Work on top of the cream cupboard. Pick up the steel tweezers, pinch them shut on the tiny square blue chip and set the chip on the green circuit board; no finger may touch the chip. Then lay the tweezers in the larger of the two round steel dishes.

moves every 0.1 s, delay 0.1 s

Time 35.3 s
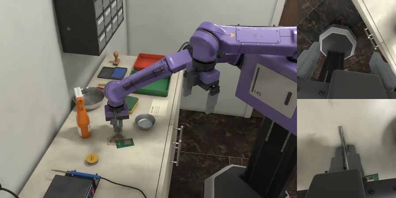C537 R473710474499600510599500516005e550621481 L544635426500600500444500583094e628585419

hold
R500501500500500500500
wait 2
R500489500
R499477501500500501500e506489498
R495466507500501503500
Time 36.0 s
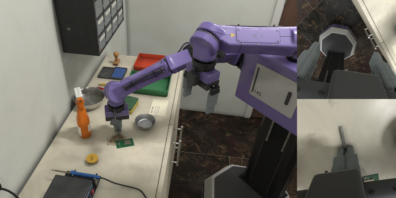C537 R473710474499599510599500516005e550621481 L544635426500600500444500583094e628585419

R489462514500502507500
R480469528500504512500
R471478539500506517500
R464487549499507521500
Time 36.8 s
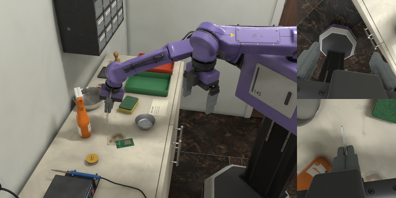C537 R460696492473596510596527507005e552613483 L544635426500600500444500583094e628585419

R459493557500508525500
R460493557500508525500
R461493556500508525500
R465493551500507523500
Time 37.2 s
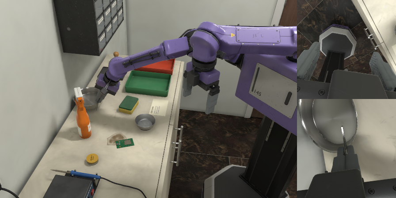C537 R447694509450586513586550499005e549613487 L544635426500600500444500583094e628585419

R470495544500506520500
R479501532500505515500
R487507519
R494508509
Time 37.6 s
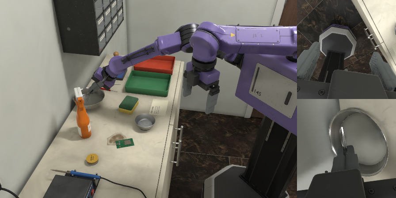C537 R437693523434573516574567494005e544612495 L544635426500600500444500583094e628585419

R497506503
hold
hold
hold
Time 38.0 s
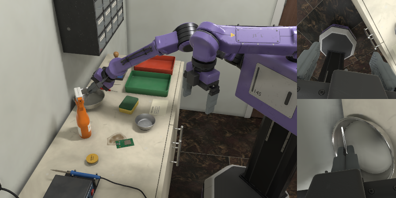C537 R436695525432571518571570492005e543613497 L544635426500600500444500583094e628585419

R500509499
R500517499
R500522499
R500520500
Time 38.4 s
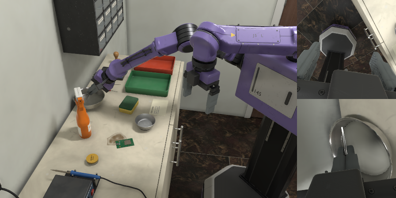C537 R436698525432571517571570492005e542613498 L544635426500600500444500583094e628585419

R500517500
R500514500
hold
hold
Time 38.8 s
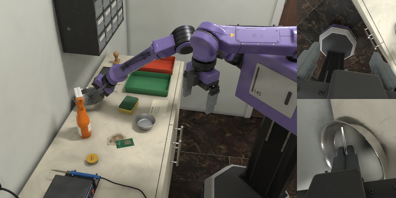C537 R436704525432571518571570493005e540616500 L544635426500600500444500583094e628585419

R500502500
hold
hold
hold
R499498500500500500511
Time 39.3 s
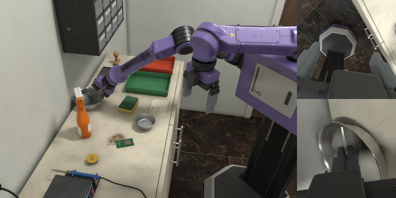C537 R436704525431571517571570492005e540617500 L544635426500600500444500583094e628585419

R497497500
hold
R500498499
R505491498
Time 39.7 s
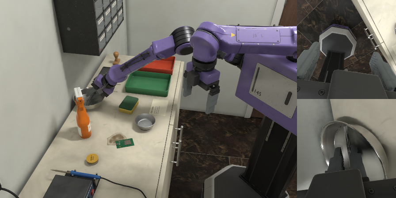C537 R435703525431571517571570492016e540617499 L544635426500600500444500583094e628585419

R510483497
R516474496
R520471496
R526468498
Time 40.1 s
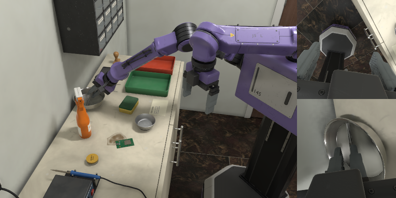C537 R438699524431571517571570493016e542613499 L544635426500600500444500583094e628585419

R532468501
R538467503
R542467504
R539469504500500500500
